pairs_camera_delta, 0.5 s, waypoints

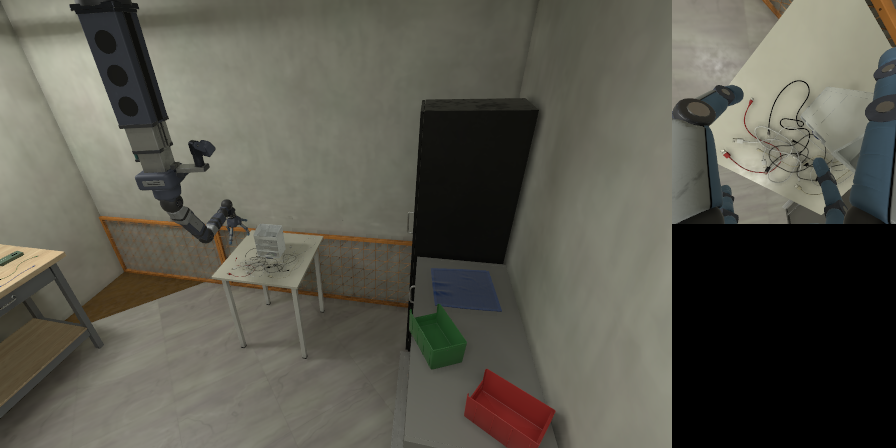R -668 61 2361, 13 74 66, 95 9 -28, 122, tips 0 -70 147, 115 0 129, 0 68 147, -115 0 129. Base. Camera 2142, -6 -86 -50

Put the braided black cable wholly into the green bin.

position x=+7 y=-8 z=+32 rotation rx=-1.5 ry=-8.2 rz=-6.4 grip=-31 thumb thumb_x=+0 thumb_y=+13 thumb_z=+0 index index_x=-1 index_y=+0 index_z=+0 middle middle_x=+0 middle_y=-21 middle_z=+0 ring ring_x=+1 ring_y=+0 ring_z=+0 | base forward=-1 left=+0 turn_left=+0.0
